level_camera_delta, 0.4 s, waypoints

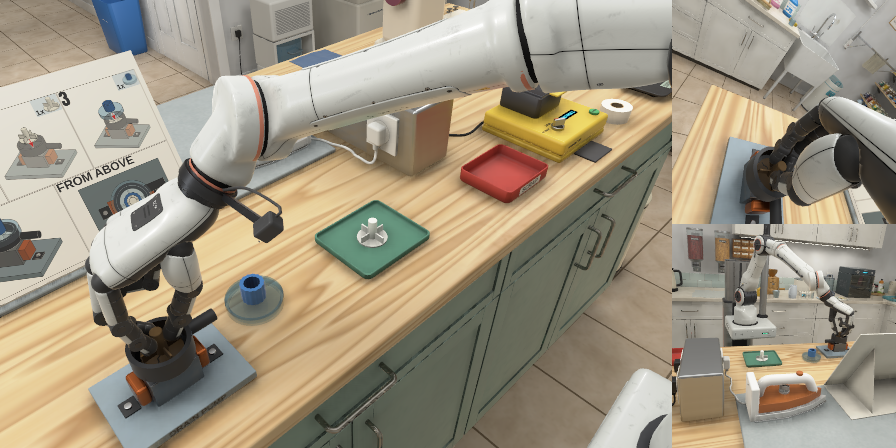R -228 505 414, -8 100 -3, -93 -9 -36, 6, tips 21 52 176, 34 80 178, 9 78 178, -14 57 93, -30 55 84. Base. Camera 617, -1 64 77, 100 2 0

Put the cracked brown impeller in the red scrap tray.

R505469504500500500494t502511498i498494498m500498499r500500493l501502494 B500500500
